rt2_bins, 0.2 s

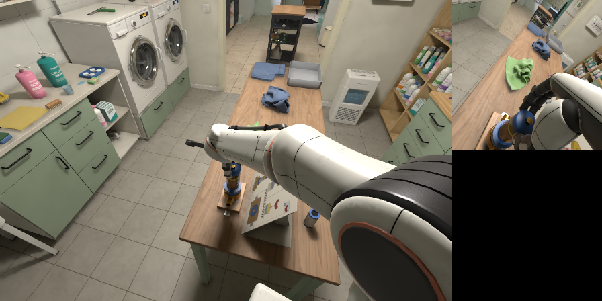R 474 414 202, 0 -1 -100, 100 9 -1, 46, tips 23 33 176, 34 99 178, 9 101 177, -14 59 81, -31 59 73. Camera 12 197 817, 62 33 -71, 47 -88 0

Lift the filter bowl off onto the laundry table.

0 128 128 128 128 128 166 196 128 128 128 128 128 128 128 128 128 128 129 127 128 129 128
